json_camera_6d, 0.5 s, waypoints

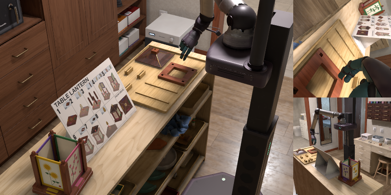R 216 -233 2274, -30 66 69, -49 52 -70, 55, tips 15 11 125, 23 82 126, 6 82 125, -10 40 66, -22 39 59. Base. Camera 2148, 0 -80 -60
{"arm": {"position": [0.216, -0.233, 2.274], "rotation": [0.818, 0.550, -0.170, -0.493, 0.517, -0.700], "gripper": 0.055, "thumb": [0.015, 0.011, 0.125], "index": [0.023, 0.082, 0.126], "middle": [0.006, 0.082, 0.125], "ring": [-0.010, 0.040, 0.066], "little": [-0.022, 0.039, 0.059]}, "base": [0.000, 0.000, 0.000]}

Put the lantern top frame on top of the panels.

{"arm": {"position": [0.212, -0.194, 2.332], "rotation": [0.818, 0.550, -0.169, -0.495, 0.521, -0.695], "gripper": 0.055, "thumb": [0.015, 0.012, 0.124], "index": [0.023, 0.082, 0.126], "middle": [0.006, 0.082, 0.125], "ring": [-0.010, 0.040, 0.066], "little": [-0.021, 0.038, 0.059]}, "base": [0.000, 0.000, 0.000]}
